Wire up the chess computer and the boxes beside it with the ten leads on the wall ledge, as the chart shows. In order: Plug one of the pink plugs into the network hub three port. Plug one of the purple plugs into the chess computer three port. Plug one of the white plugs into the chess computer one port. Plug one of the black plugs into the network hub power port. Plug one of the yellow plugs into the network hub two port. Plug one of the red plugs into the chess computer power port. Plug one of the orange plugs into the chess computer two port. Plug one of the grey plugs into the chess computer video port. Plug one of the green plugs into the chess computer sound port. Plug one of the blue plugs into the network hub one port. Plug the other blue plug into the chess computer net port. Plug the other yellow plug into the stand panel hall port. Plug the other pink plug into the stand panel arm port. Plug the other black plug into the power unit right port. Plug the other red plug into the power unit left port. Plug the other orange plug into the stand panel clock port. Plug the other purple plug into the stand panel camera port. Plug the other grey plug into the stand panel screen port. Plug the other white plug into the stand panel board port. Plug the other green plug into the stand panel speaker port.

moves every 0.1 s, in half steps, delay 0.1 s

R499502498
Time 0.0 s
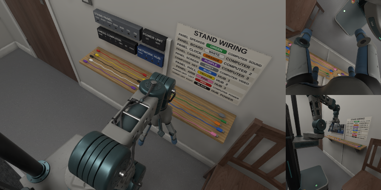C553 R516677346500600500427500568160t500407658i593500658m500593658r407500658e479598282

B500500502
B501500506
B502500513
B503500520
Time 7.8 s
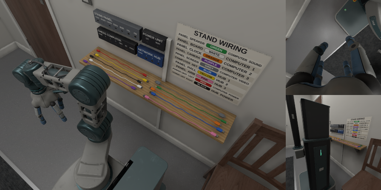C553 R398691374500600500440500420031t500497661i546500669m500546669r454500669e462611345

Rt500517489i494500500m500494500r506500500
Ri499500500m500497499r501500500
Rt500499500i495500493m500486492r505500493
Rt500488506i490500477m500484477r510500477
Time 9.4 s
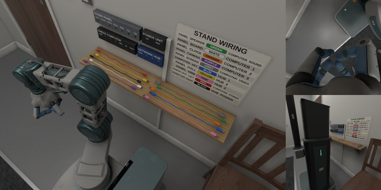C553 R398691374500600500440500420008t500488657i521500625m500515630r486500630e462611345

Rm500495501r505500501
Rm500495501r505500501
Rm500495501r505500501
Rm500495501r504500501
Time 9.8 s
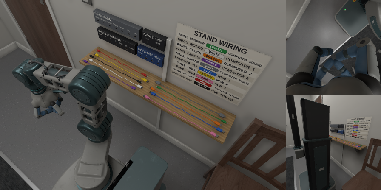C553 R398691374500600500440500420006t500487657i521500625m500511633r490500632e462611345

Rm500495501r503500502
Rm500496502r502500502
Rm500497502r501500503
R508502504500508500500m500498503r501500503
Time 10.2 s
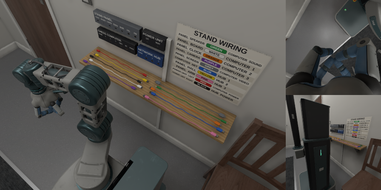C553 R398691374500600500440500420005t500487657i521500625m500511638r490500637e462611345

R520504509500520500500m500499503r500500503
R545508520500540497500m500500503r499500503
R571514529499562496500m500501503r499500503
R593520540499582496500m500502504r499500503
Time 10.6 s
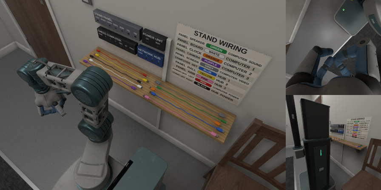C553 R405692377501600500424501435007t500487657i521500625m500512643r488500642e467611343

R608524545498596494500r498500503
R616524549498604494500m500502504r498500504
R620524551498606494500m500503504r497500504
R620524551496604495500m500503504r497500504
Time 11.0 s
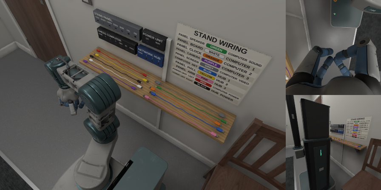C553 R429697387503600496400503501009t500487657i521500625m500515647r486500646e471612336

R619524552495604497500m500504504r497500504
R620524551495606497500m500504504r497500504
R620524551495606497500m500504504r496500504e504492536
R620526551494606499500m500504503r496500504
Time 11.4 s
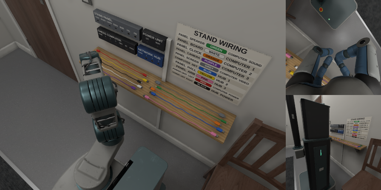C553 R455702397499599490431507572014t500487657i521500625m500519652r482500651e470610340

R620526551496606501500m500504503r496500503
R620524551496604501500m500505503r495500503
R622524549497604503500m500504503r495500503
R615524544497600505500r496500503
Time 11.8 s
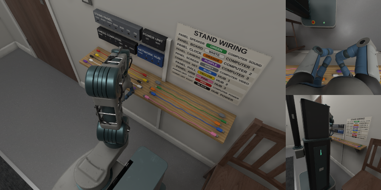C553 R480708408489599489502511599019t500487657i521500625m500524656r477500655e477611353

R605522535496594511500
R589520525495582519500
R573518512497570531500
R559516502499560540500
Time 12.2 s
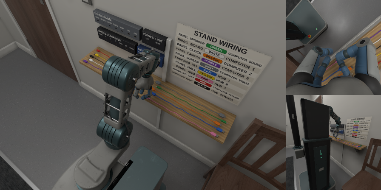C553 R501712414473596497561520577021t500487657i521500625m500526658r473500658e492616362

R551514496504554546500
R548512491511550548500
R546510490516550547500
R542508491517546543500
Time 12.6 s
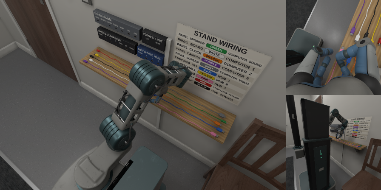C553 R512715413446582517577540549021t500487657i521500625m500526658r474500658e514625360

R539508494518542537500
R529506494516532528500
R520504496514520520500
R510502499509512511500
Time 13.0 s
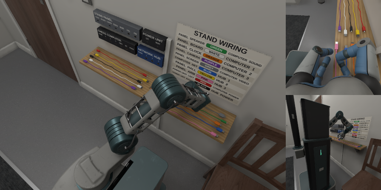C553 R519716412436565542577555533021t500487657i521500625m500526658r473500658e527632353

hold
hold
hold
hold
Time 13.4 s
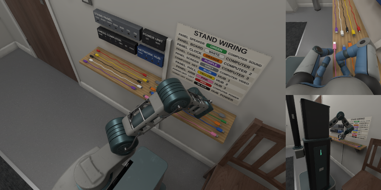C553 R520716412436561546577556531021t500487657i521500625m500526658r473500658e528633352

R488504507501504502500
R477508519501512502500
R464512532504520502500
R457516536505526503500
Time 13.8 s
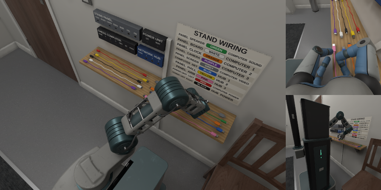C553 R516718417439560552578557526021t500487657i521500625m500526658r474500658e525631353

R463522528504522505500
R479526518503514503500
R491524508
R495520504
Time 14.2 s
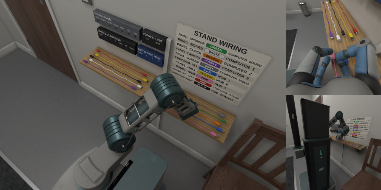C553 R511723421444557560579558519021t500487657i521500625m500526658r473500658e524631356

R500514500
R502510499
hold
R500502500m500501500
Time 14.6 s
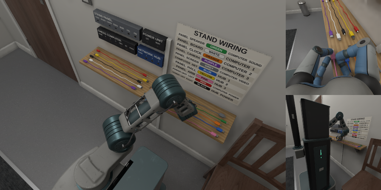C553 R511725421444557560579558519019t500487657i521500625m500525657r473500658e525632356

Rm500503501
Rm500504501
Rm500506502
R500502500m500508502
R500506500m500509503
R500508500m500510503
R500508500m500511504
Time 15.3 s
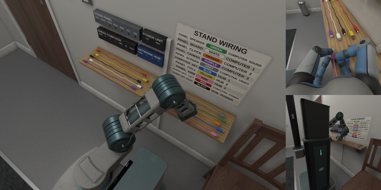C553 R511725421444557560580557519019t500487657i521500625m500524656r474500658e525633356

Rm500512504
Rm500514504
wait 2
R500506503498502501500
R499504506
R501502510
R503502513
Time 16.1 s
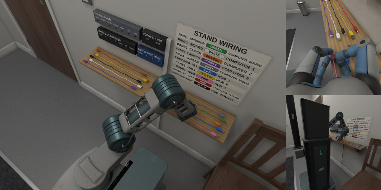C553 R511725422445557561580557518019t500487657i521500625m500524656r473500658e524633357

R502504512m500514504
R499508508
R498510507r503500499
R499512506m500512504r504500498
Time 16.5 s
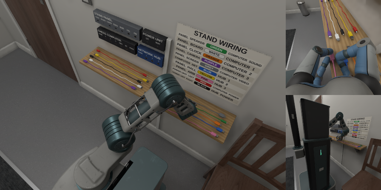C553 R511725423445557561580557518020t500487657i521500625m500525657r472500658e524633357

Rr506500498
R499512506498502501500r507500497
Rr509500497
Rm500511504r510500497
Rm500494501r506500501
Rm500493500
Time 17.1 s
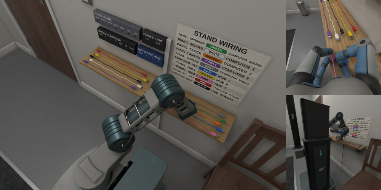C553 R511725423445557561580558518019t500487657i521500625m500525657r472500658e524633357

hold
Rm500500501r502500501
hold
Rm499501502
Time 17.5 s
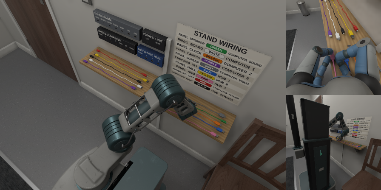C553 R511725422445558560579559517014t500487657i521500625m500520657r475500659e525633357

hold
Rr501500500
Rm500501502
Rm500502502
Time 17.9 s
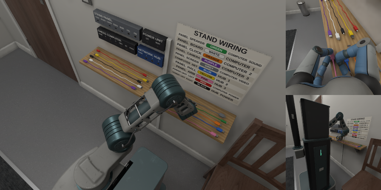C553 R511725422445558560579559517014t500487657i521500625m500519658r475500659e525633357

hold
Rm500503502r501499500
Rm500504503r501499500
hold
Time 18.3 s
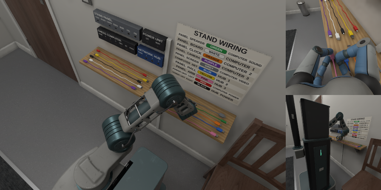C553 R511725423445558560579559517013t500487657i521500625m500519659r475500659e525633357

R498504510
R501496510
R501486510
R506478510503502500500m500502501
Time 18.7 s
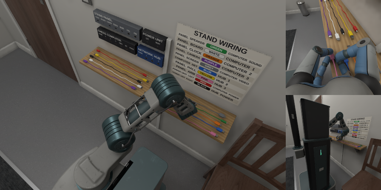C553 R511724423445558560579558517016t500487657i521500625m500521661r472500660e524632357

R522476513503508500500r506500499
R534482516502512499500
R538492518502514499500
R534500516500512500500
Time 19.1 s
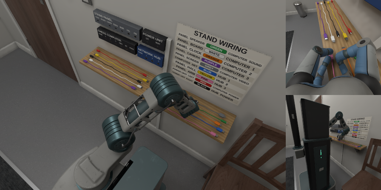C553 R516720426449558564581558512017t500487657i521500625m500522662r476500659e523631357

R522508510500508500500e516506497
R508514504e514506498
R502512499
R498508501
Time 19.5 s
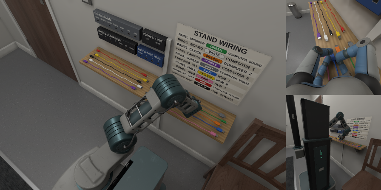C553 R521722428452557566581558508017t500487657i521500625m500522662r477500659e526633356

R500504500
hold
Rr501500500
hold
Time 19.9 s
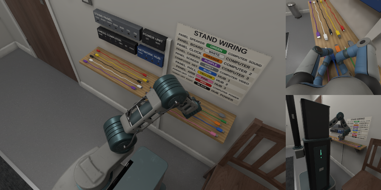C553 R521723428452558566581558508017t500487657i521500625m500522662r478500659e526633356

Rm500506500r495500499
hold
Rm500506500
Rm500506499r495500499
Rr494500499
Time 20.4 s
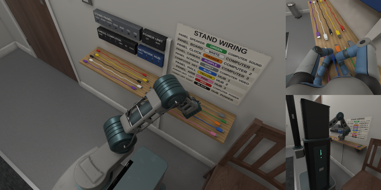C553 R521723428452558566581558508024t500487657i521500625m500529662r474500657e526633356

Rm500502499
Rm500498498r497500500
Rm500497498r501500501
Rm500497498r505500501
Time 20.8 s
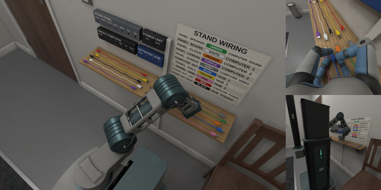C553 R521723428452558566581558508024t500487657i521500625m500529660r471500657e526633356

Rm500497498r506500501
Rr505500501
Rr501500500
Rr499500500
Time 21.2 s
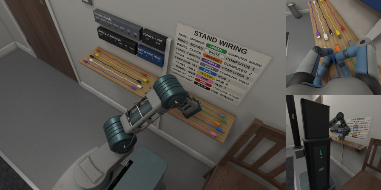C553 R521723428452558566581558508021t500487657i521500625m500526658r475500658e526633357

Rr498500500
R502494499r498500500
R502488496500496500500
R506484485499488498500
R508482475497478497500
R513482466497468497500
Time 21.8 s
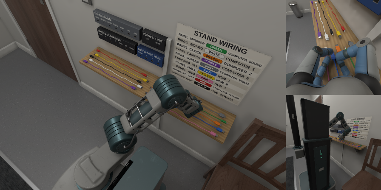C553 R521720426449558563581557513021t500487657i521500625m500526658r474500658e526633355

R515488462495464497500
R511494467496470498500
R508496478499478498500
R504498489
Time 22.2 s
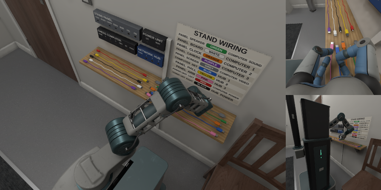C553 R523718419438561550578556528021t500487658i521500625m500526658r474500658e530636354

R500500497500496500500
hold
R500500500
hold
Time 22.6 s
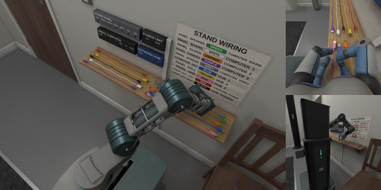C553 R524718417436561546577556532021t500487658i521500625m500526658r474500658e532637354

hold
hold
R489500509497502497500
R475502521495506494500
R457502533494510492500
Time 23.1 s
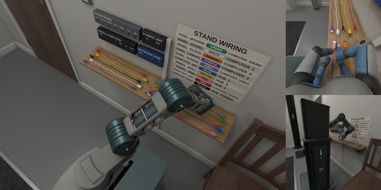C553 R522718419438563546578555530021t500487657i521500625m500526658r474500658e529635356

R447504542491512489500
R442506546490514488500
R443508545491512486500
R460514533491510489500
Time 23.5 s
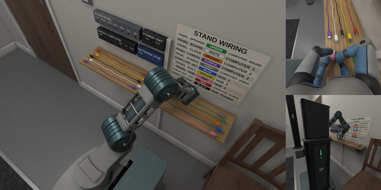C553 R510720429448571547585550519021t500487658i521500625m500526658r474500658e514627362

R473520520494506492500
R484520506497500497500
R489516496499496498500
R491508486501494502500
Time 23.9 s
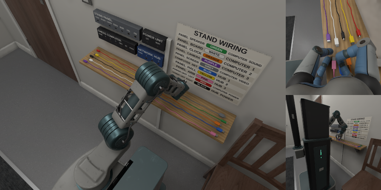C553 R506724431451574546586548516020t500487658i521500625m500526658r474500658e511626365

R490504482503490503500
R500502482506490508500m500502500
R510504481509492511500m500504500
R521504482510496515500m500506501
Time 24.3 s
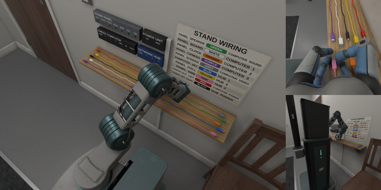C553 R505724427445570546583550524017t500487658i521500625m500523656r474500658e515628364

R524504482511496517500m500510502
R521508488509498514500m500514504
R516510492506500510500
R512512495m500514505
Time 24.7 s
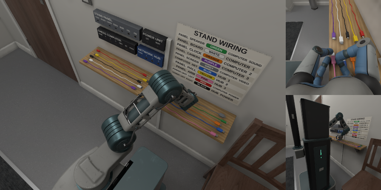C553 R508724425438561549578555530015t500487658i521500625m500521655r474500658e524634362

R509514498
Rm500514505
R504512499498500504500m500514505
hold
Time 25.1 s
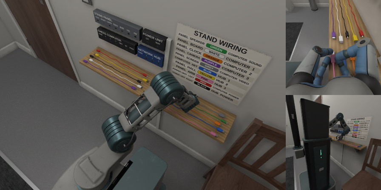C553 R509724425438561549578555531013t500487658i521500625m500518654r474500658e524634361

Rm500514505
Rm500514505
R502506499497502503500
R500502500494502499500
R494498505487500490500m500514505
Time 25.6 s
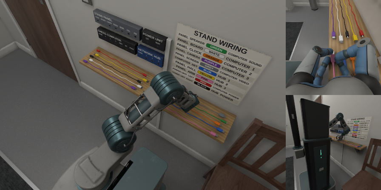C553 R509724425439562549579554530014t500487658i521500625m500520655r474500658e523633361

R489498509481498480500m500514505
R483498511477496472500m500514504
R482498510474496469500m500507502
R488504507479496475500m500503502
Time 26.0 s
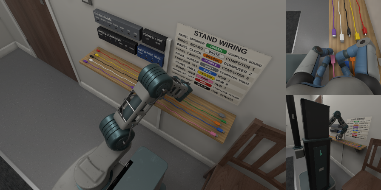C553 R507724426449577538586545524025t500487658i521500625m500531658r474500658e513627364

R494508505489498483500m500498500
R497512500494498492500m500494499
R497512497m500493499
Rm500494499
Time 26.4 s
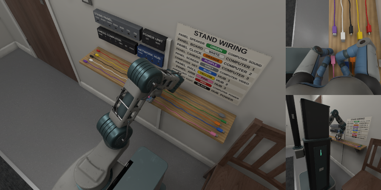C553 R507725426457585531590537522020t500487658i521500625m500525657r475500657e504623366

R498506501m500498500r497500501
Rm500502500r494500502
Rm500507501r491500503
Rm500494500r506500501
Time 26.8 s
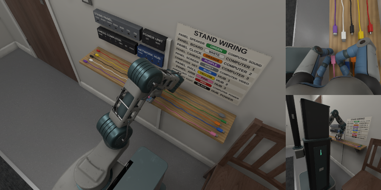C553 R507725426457585531590537522017t500487658i521500625m500522657r476500656e504623367

Rm500489497r507500500
Rr506500500
Rm500493497r502500500
hold
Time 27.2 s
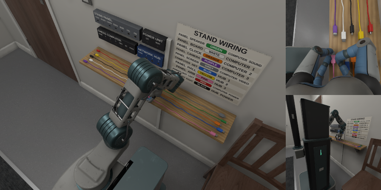C553 R507726426457585531590537522015t500487658i521500625m500520657r479500657e504623367

Rr501501500
Rm500493497
hold
Rm500492497
Rr500501501
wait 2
R498500501
R498492501
R501482502500502500500r500501500
R508476506m500494497r504501499
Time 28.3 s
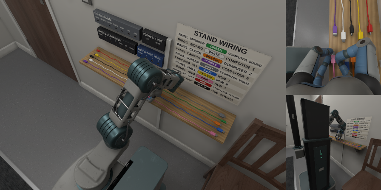C553 R507724426457585531590538522013t500487658i521500625m500518657r476500659e503622366

R522478513500506500500m500498499
R535486520501508502500m500500499r506500499
R542496525501510502500r507500499
R540502524500510500500m500499500r506499499
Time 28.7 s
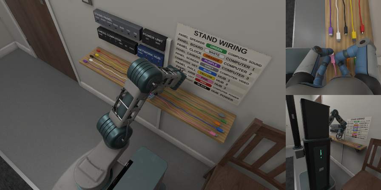C553 R512720430458585533591538518013t500487658i521500625m500518656r476500660e506624367

R527508517
R515510508502504499500
R505510503
R502508499
